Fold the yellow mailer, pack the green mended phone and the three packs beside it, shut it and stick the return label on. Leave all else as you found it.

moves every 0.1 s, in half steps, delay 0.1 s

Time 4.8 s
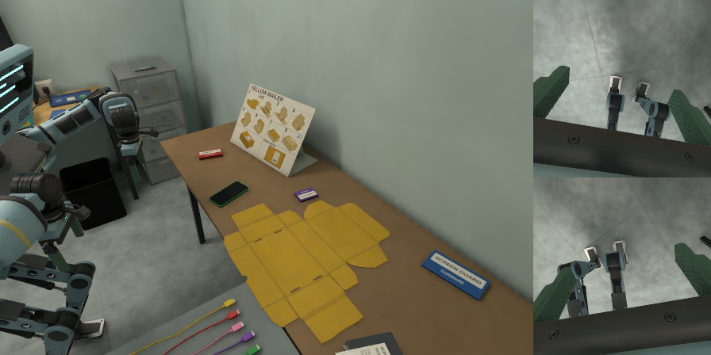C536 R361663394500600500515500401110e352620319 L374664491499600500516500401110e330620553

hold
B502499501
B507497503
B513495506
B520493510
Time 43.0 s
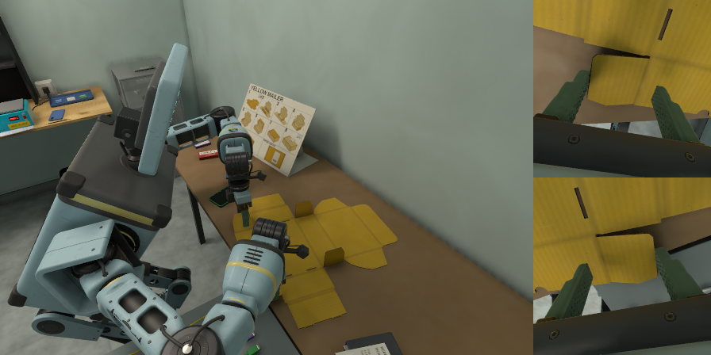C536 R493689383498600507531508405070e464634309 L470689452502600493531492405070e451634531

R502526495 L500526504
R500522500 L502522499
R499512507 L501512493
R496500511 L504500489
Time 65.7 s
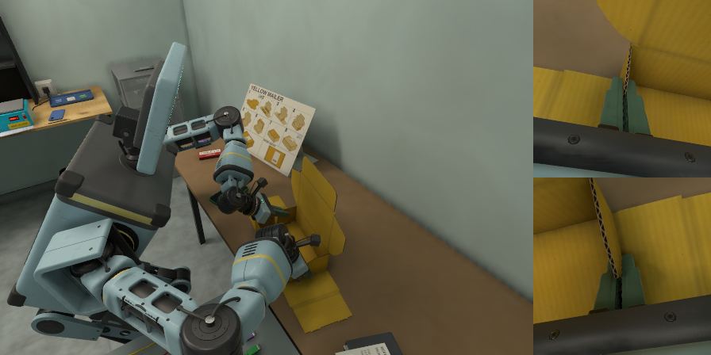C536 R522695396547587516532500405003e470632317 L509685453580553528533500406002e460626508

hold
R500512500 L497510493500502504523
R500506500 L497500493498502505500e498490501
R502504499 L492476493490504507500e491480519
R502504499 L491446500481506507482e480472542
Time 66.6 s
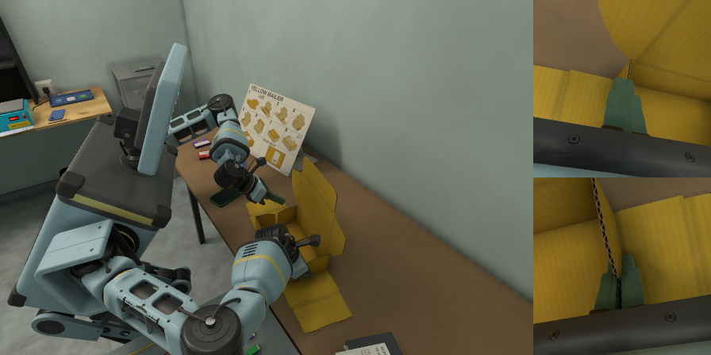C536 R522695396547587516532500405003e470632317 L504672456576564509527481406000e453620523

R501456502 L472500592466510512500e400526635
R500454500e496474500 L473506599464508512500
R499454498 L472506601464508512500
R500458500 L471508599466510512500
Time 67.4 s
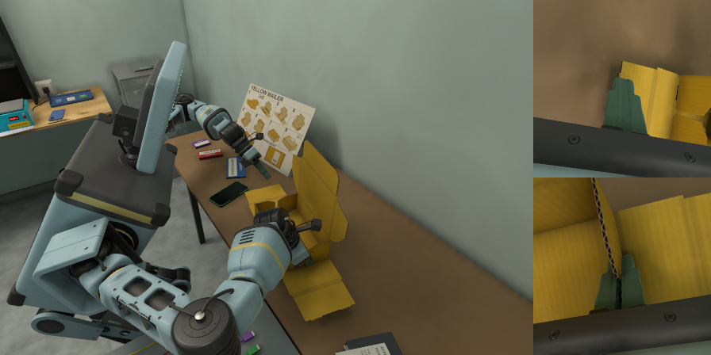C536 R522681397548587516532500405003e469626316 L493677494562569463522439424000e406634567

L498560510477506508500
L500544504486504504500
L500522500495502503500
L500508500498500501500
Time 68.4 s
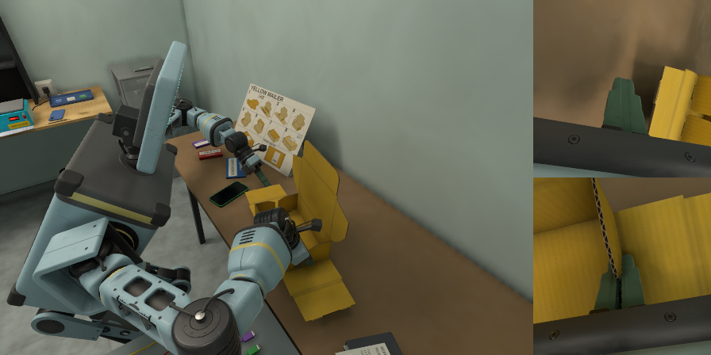C536 R522681397548587516532500405003e469626316 L493689496556566450522429433000e401640569

hold
hold
R495500513 L507500481
R489500529 L510494469
R484500547 L498458501
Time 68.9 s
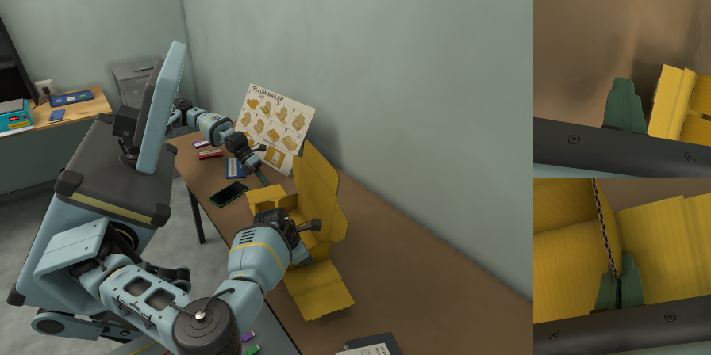C536 R521681398548587516532500405003e469626317 L493689494557566450522430433000e402640568

R479500563 L486420546500500500516
R473508574 L480414560
R474522576e530494565 L481430555498500501538e469494504
R477532568e528498564 L489452534e469492505
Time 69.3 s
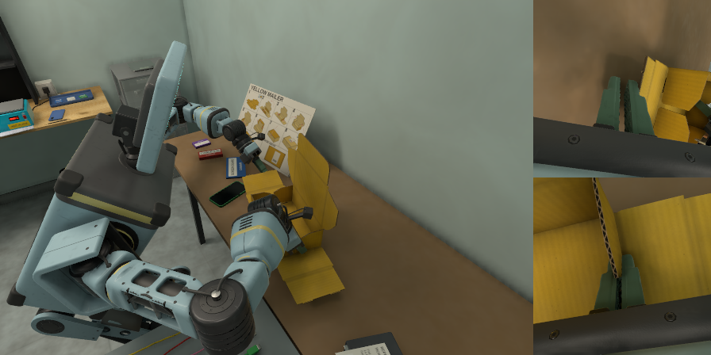C536 R517682410548586516531500405003e475626327 L491675500557566450522430433015e396638570

R481534558e524508555 L495468513497500499532e484492503
R486534542 L507482481494500496500
R490540522 L516500453489500496525
R497534508 L526512428489500496500
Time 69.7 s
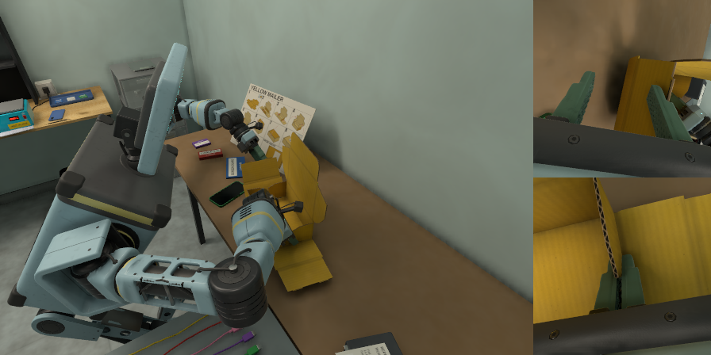C536 R513689423548586516531500405003e480627339 L490668503557564448522428434061e393636570

R500528500 L528520414489500496500
R500514500 L523522421489500496500
L519522436489500496511e550498483
L517524446492500497500
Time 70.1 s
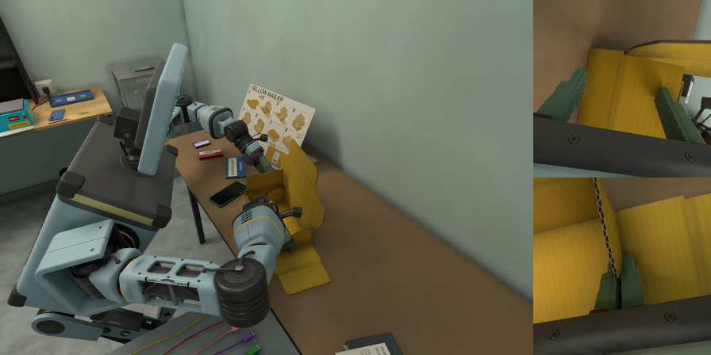C536 R513695424547587515532499405003e481630340 L496671486559558444520422440077e405637567

R500500500500500500500 L518522448497500499493
L513520461522498505500
L510512478549494510488e569458463
Re501502502 L509508487565492512500e581438447
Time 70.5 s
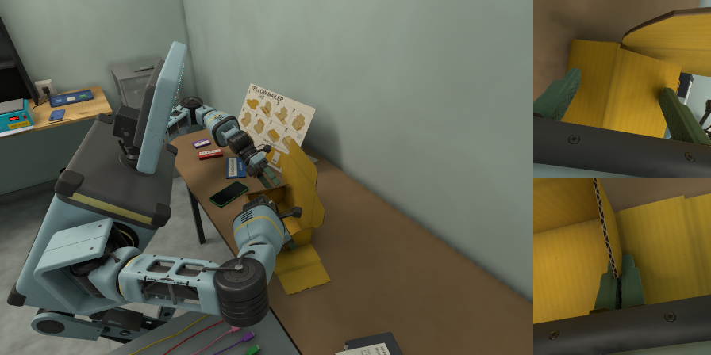C536 R513695424547587516532500405003e481630340 L499676476559560446521424439088e416636563

L507508492569492512483e585430432
L507512497569494510500
L504514500566494509484
L504518503564496510500
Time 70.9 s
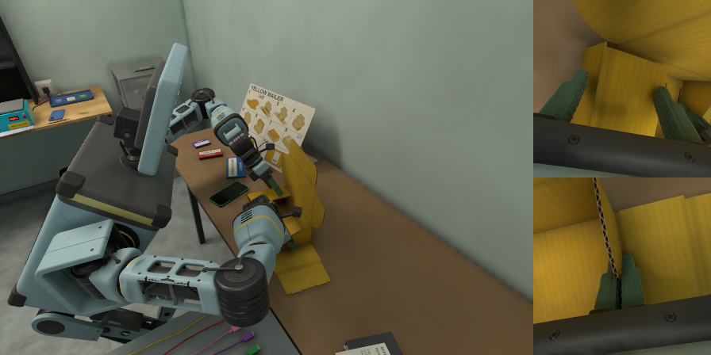C536 R513695424547587515532499405003e481630341 L501678474555582483529463412071e433623550

L504518503561498507493e561456408
L503522505545498501500
L500526509530500497491
R499500503 L498528514521500497500
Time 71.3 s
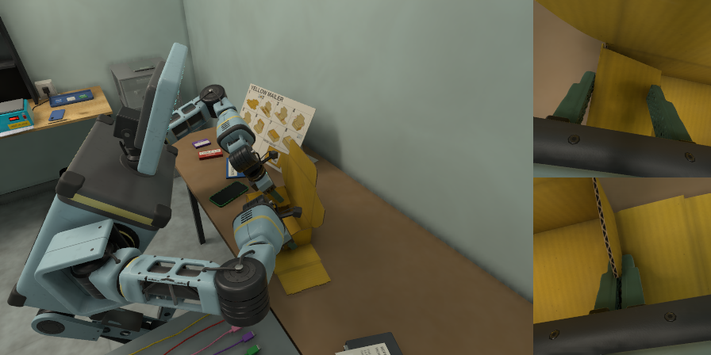C536 R513695424547587515532500405003e481630341 L501682474552583520532503405058e446615532

L497526512518502496488
L498520514514502498500
L495518509509502500490
L495514513505500502490
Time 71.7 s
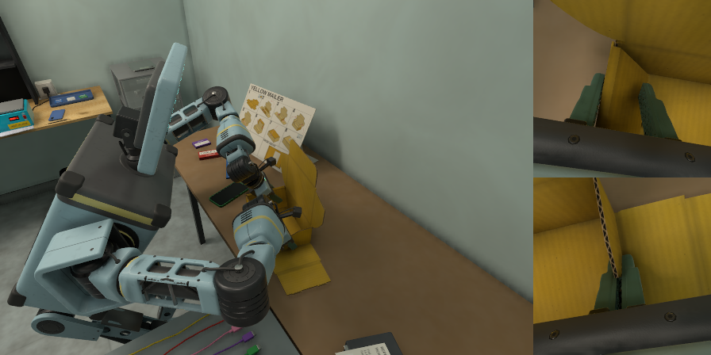C536 R513695424547587515532499405003e481630341 L501686477554578531531515406039e448615528

L496510511501500502490
L493508514499500503490
L492508517502500504490
L495508513504498505490
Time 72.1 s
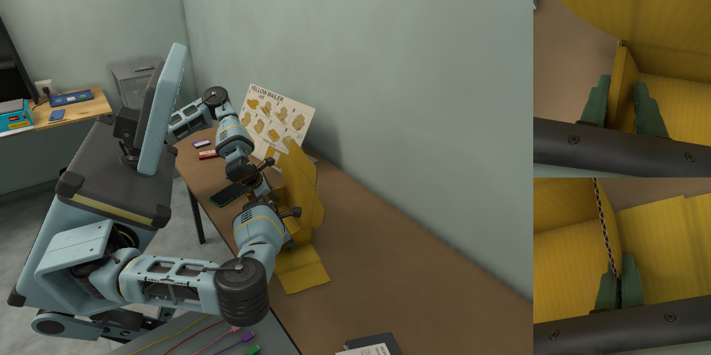C536 R512695424547587515532499405003e481630341 L500686479556577531531515406026e447615530

L498508510504498505490
L499510507497498504490
L502510504489498501490
L503512501484500499492e488508521
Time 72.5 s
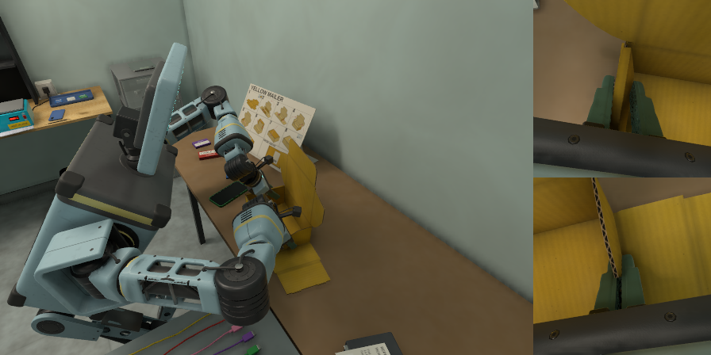C536 R512695424547587515532499405003e481630341 L500686480557577528531511406017e446616533

L504512498484500499493
L504510498491500500495
L502510499496500502495
hold
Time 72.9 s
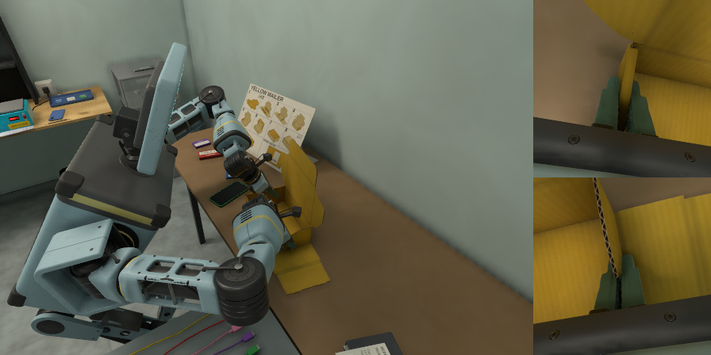C536 R512695424547587515532499405003e481630341 L500686480559578520532500405009e443617537

hold
L502516499498500501508
R502502499502500499514 L502524499
L502536499
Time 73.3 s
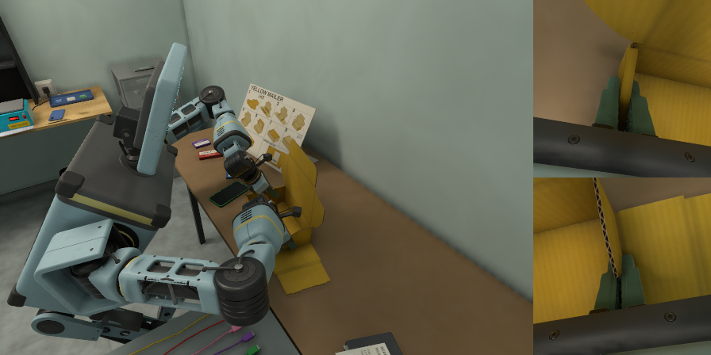C536 R512695424547587515532499405003e481630341 L500686480559578521532501405009e443617537

L499540498
L497544499
L497542499
L497538499
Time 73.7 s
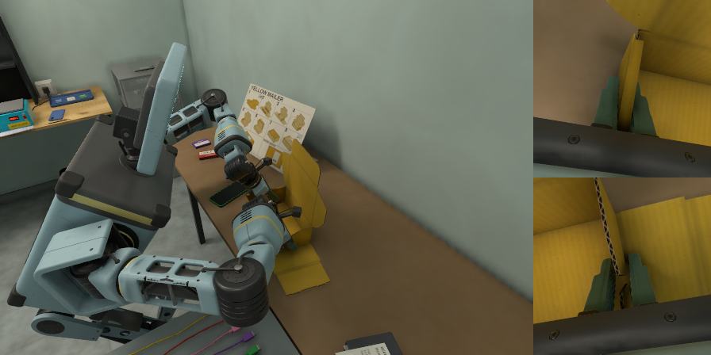C536 R512695424548586516532500405017e481630340 L500691480558579520532501405010e444620537

L498536501
L498534501500502496500
hold
hold
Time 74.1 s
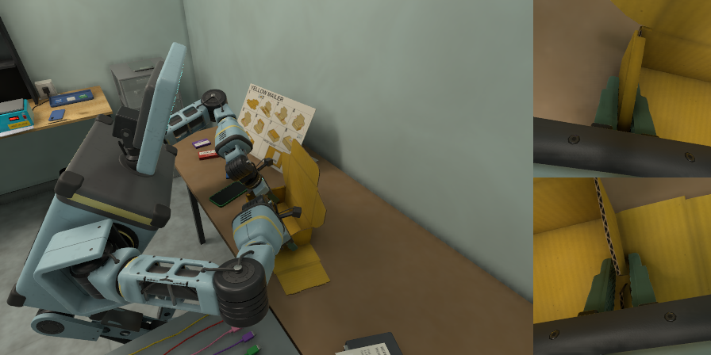C536 R512695424547587516532500405017e481630340 L500691480556580519533500405010e444621537

R503496501500500500509 L500518500502502495490
R503486501 L502506499e501496497
R500462500 L502504499
R495442498e493466494
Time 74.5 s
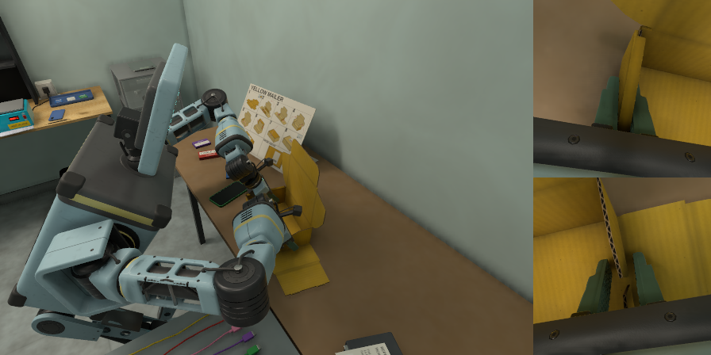C536 R513693424547587516532500405026e481630340 L500691479556580519532500405009e444620537

R495422494e487452491
R497416488503500501475e483456477 L501502502
R504432471509498505500e477476456 L501488502
R516454453516498510500 L503470501
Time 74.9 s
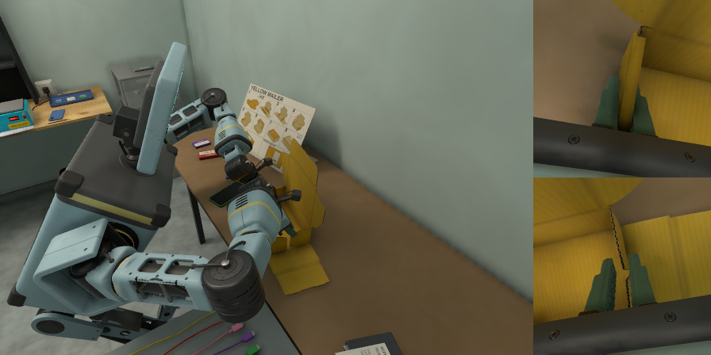C536 R511676422547587518532502405009e478621337 L500691480557580519532500405009e444619537

R530474433524498513500 L501456497
R539494418529498515500 L499454498
R545504411532498516500e448544407 L500456500
R545506411532498516500e447540419 L500458500
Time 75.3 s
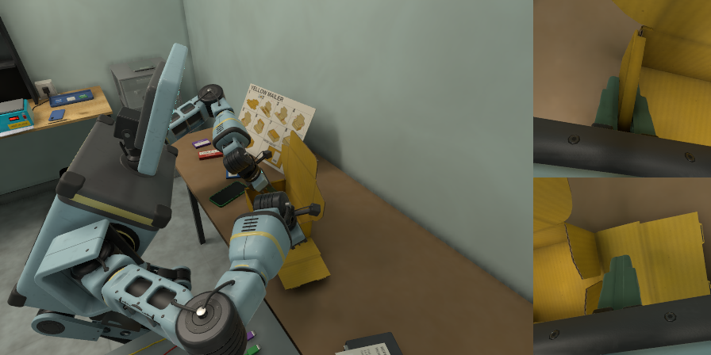C536 R518672406537586534532523408000e470626319 L500682480559579520531501405009e442616537

R543506412532498516500e453536438 L500474500
R544510414532498516500
R539522427532498516500
R528538443530498517500
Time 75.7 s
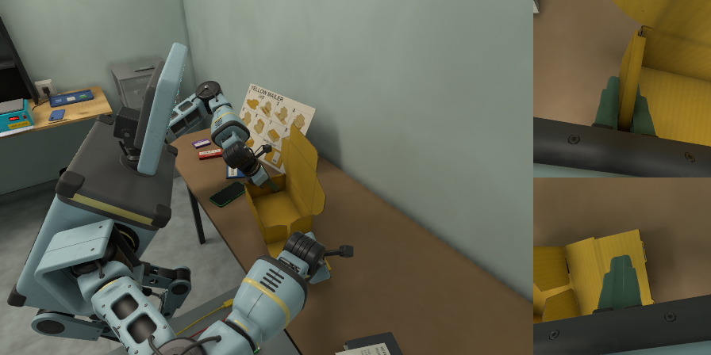C536 R527673388526579555529548417000e460634304 L500677480558579520532501405009e441613538

R517558466529498515500
R508568485528498513500
R504558494520498510500
R501540497512498508500
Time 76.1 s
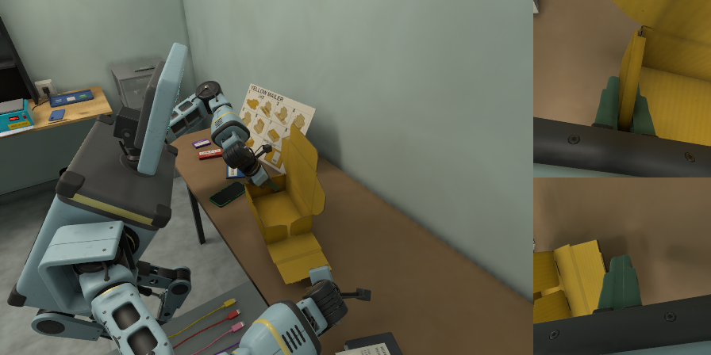C536 R531686381517568571523568430000e457644301 L500677480558579520532500405009e441613538

R500518500
R499506503
hold
hold
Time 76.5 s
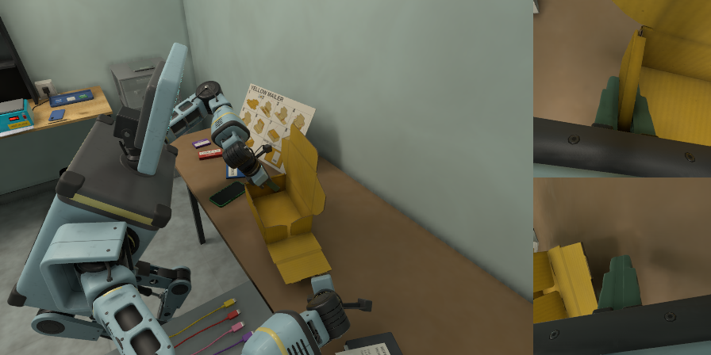C536 R531689381515566574523571433000e457647301 L500677480558579520532500405009e441613538

R488500532e507492506
R479494558e511492510
R484456545e507482506
R494420516500500500516e503472501 L500502500
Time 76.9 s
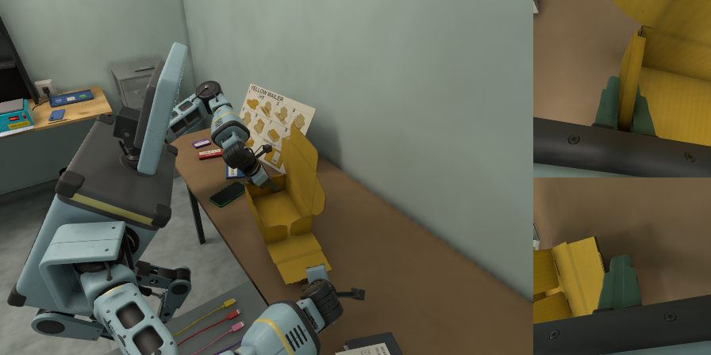C536 R528688389514566574523570433000e458646302 L500677480558579520532501405009e441613538

R494414511e503468501 L499510498
R492432521501500502534e508472507 L499520498
R488452536503500501500 L500530500
R485468549504500500531 L501534497
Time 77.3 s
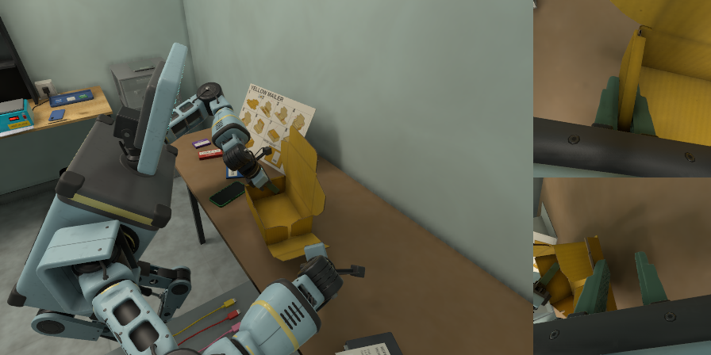C536 R527671392515566574522571433037e459640303 L500680480558579520532500405009e441614538

R480488560505500502500 L499540498
R477498570508500503525 L500536500
R474512581511500504500e522502523 L498532501
R472520586512500503500 L500526500e506508495
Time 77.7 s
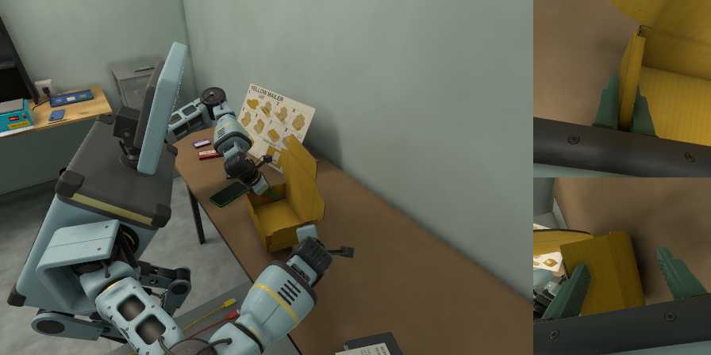C536 R522669406514562577521574436077e463639307 L500689480558579519532500405009e443619537

R474522576512500503500 L499514498
R479524563511500504511 L500506500
R481526555508500503500
R482524552502500499493
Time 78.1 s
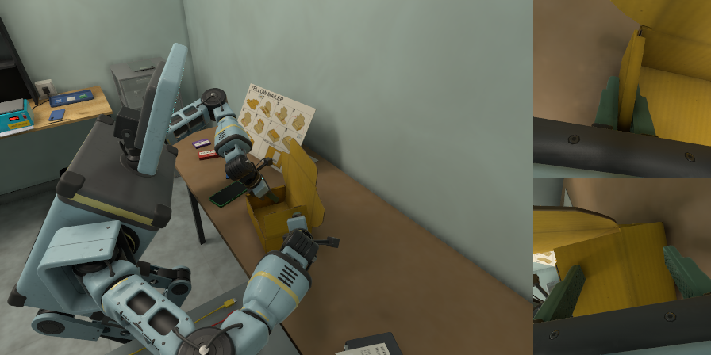C536 R517674422512556582519580443088e468641312 L500691479557580519531500405009e444620537

R485518540478502490500e523454536
R492512526455506479488
R497508517442506470500
R500512509436506468496
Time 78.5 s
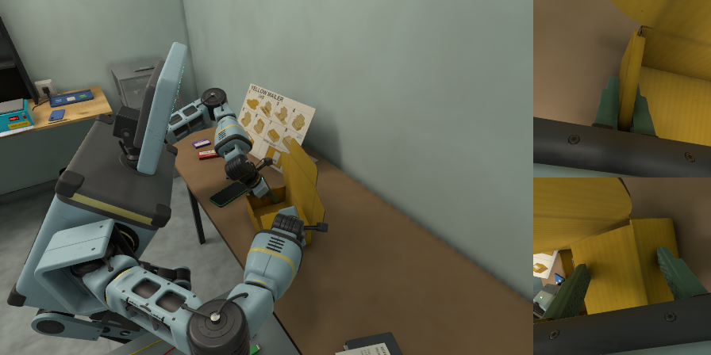C536 R514678430521570569525564427075e472633320 L500691480557580519532500405009e444619537

R503514505439508469500
R504516505442506470495e518434591
R504518503444504469500e513440595
R504518500448502469492 L502502499500500496500
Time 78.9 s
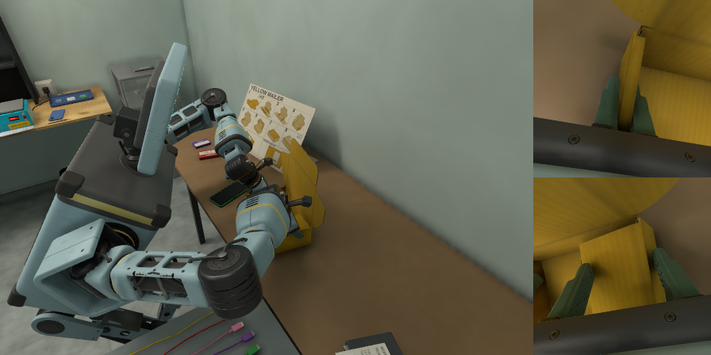C536 R515680431541585533532521407066e477617337 L500691480557580519532500405009e444619537

R506522495461502474500
R506528493477500480491 L502502499
R508528488486500484500
R506526489490498487488
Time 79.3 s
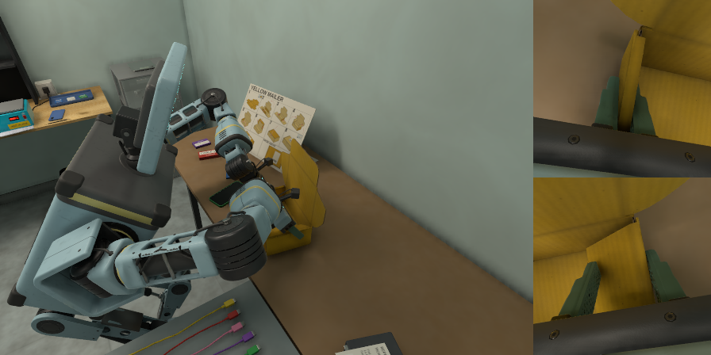C536 R516685430557581512532491406050e479612352 L499691480556581519532500405009e444619537

R508522488489498490500
R504520489490498493481
R503512488
R502510490498500501490
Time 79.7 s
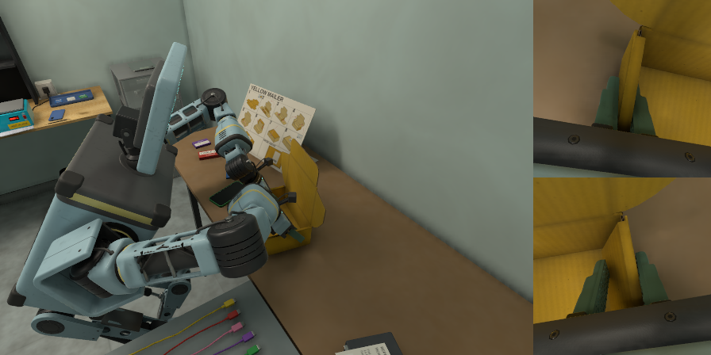C536 R518687427563577507531483407031e479613353 L499691480556581519532500405009e444620537

R505508487496502502490e502510490
R506508484494502501490
R506508484491502500490
R506508489494502501490
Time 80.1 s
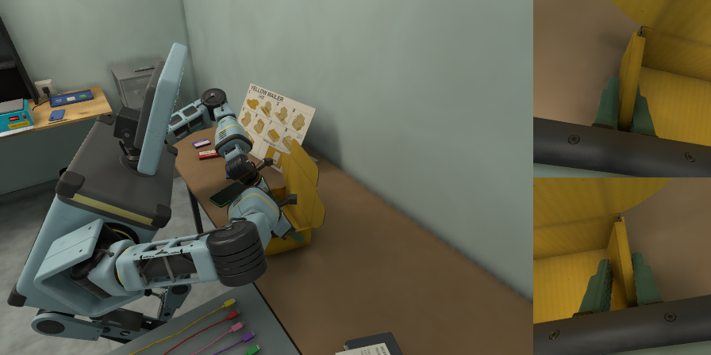C536 R518687426563577510532486406023e479614350 L500691480556581519532500405009e444620537

R506510493499502503490
R505510497507502506491
R504510500512502508492
R504510503512502508493
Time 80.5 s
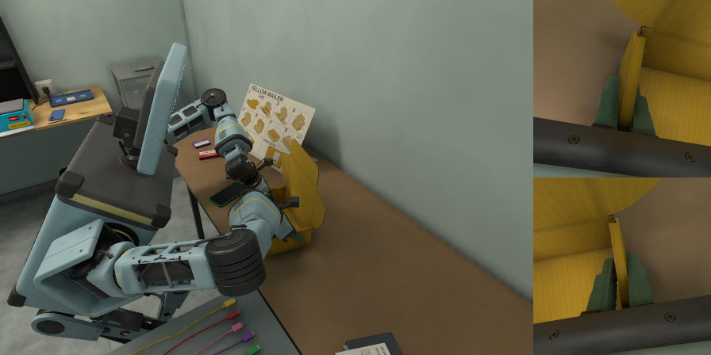C536 R518687425560578516532494405010e479615346 L500691480556581519532500405009e444620537

R503510501508502503495
R503510501501500502495
hold
hold
